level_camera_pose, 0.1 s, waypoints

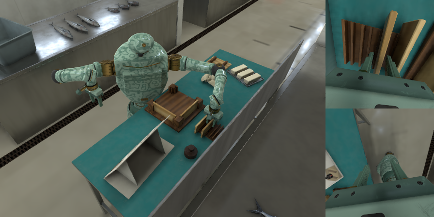R -412 961 1002, 0 100 0, -81 1 59, 60. L 313 1098 947, -1 100 -1, -75 0 66, 36. Base. Camera 1162, 0 71 70, 100 0 0
R397740500500600500419501559060 L578775487499600499425500566036 B500500500

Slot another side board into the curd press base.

R397740500500600499419501558060 L578778487498600499425499566036
